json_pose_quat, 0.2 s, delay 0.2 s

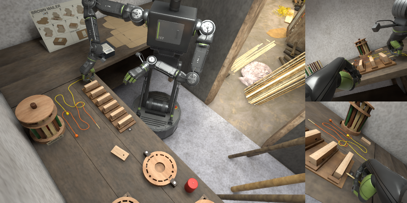R 349 -469 28, 5 8 -100, 82 -57 0, 0, tips 18 37 106, 20 52 107, 7 45 63, -10 43 56, -22 41 51. L 337 -218 72, 39 -48 -78, -77 29 -57, 0, tips 16 -41 124, 24 -50 125, 6 -50 125, -10 -41 60, -22 -40 55. Base. Camera 1202 59 1001, -63 -6 -77, -20 97 9
{"right": {"position": [0.349, -0.469, 0.028], "rotation": [0.024, -0.885, -0.463, -0.042], "gripper": 0.000, "thumb": [0.018, 0.037, 0.106], "index": [0.020, 0.052, 0.107], "middle": [0.007, 0.045, 0.063], "ring": [-0.010, 0.043, 0.056], "little": [-0.022, 0.041, 0.051]}, "left": {"position": [0.337, -0.218, 0.072], "rotation": [0.040, -0.499, 0.801, -0.327], "gripper": 0.000, "thumb": [0.016, -0.041, 0.124], "index": [0.024, -0.050, 0.125], "middle": [0.006, -0.050, 0.125], "ring": [-0.010, -0.041, 0.060], "little": [-0.022, -0.040, 0.055]}, "base": [0.000, 0.000, 0.000]}

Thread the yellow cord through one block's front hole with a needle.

{"right": {"position": [0.358, -0.458, 0.027], "rotation": [0.028, -0.879, -0.474, -0.046], "thumb": [0.019, 0.048, 0.100], "index": [0.021, 0.042, 0.101], "ring": [-0.010, 0.044, 0.056], "little": [-0.021, 0.041, 0.052]}, "left": {"thumb": [0.016, -0.043, 0.122], "index": [0.023, -0.049, 0.125], "middle": [0.006, -0.049, 0.124], "little": [-0.021, -0.040, 0.055]}}
